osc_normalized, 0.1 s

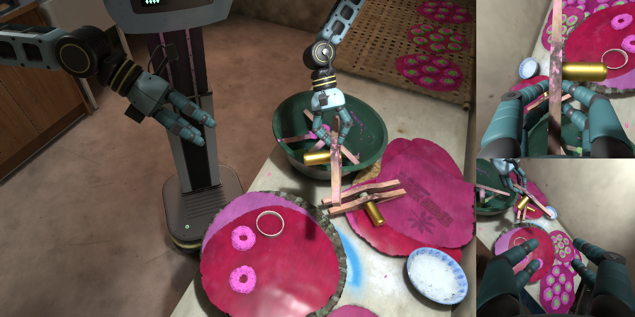R 486 -18 526, 42 70 -57, 83 -4 56, 49, tips 18 -33 131, 19 33 131, -19 33 131, -19 -33 131. L 433 335 327, 68 4 -73, -40 -81 -42, 10, tips 19 13 130, 19 -13 130, -19 -14 130, -19 13 130. Camera 879 -62 917, -60 18 -78, 29 96 -1

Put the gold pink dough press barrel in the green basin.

[0.000, 0.000, 0.000, 0.000, 0.000, 0.000, 0.12, 0.000, 0.000, 0.000, 0.000, 0.000, 0.000, 0.000, 0.000, 0.000, 0.000, 0.000, 0.000, -0.133, 0.038, -0.048, -0.003, 0.026, 0.080, 1.00, 0.000, 0.000, 0.000, 0.000, 0.000, 0.000, 0.000, 0.000, 0.000, 0.000, 0.000, 0.000]
